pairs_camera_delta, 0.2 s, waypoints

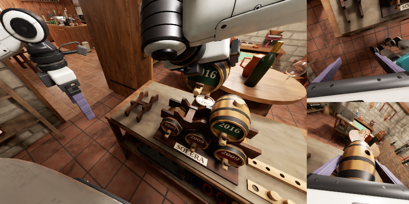R 177 -118 335, 63 -8 77, 78 3 -63, 123. L -281 22 403, 0 74 67, 76 43 -48, 128. Base. Head 20 42. Camera 555, 0 -74 -67

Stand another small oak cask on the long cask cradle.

R: position x=-1 y=+39 z=+34 rotation rx=-0.1 ry=+0.1 rz=-0.1 grip=-10 | L: position x=+0 y=+0 z=+0 grip=+1 | base forward=+0 left=+0 turn_left=+0.0
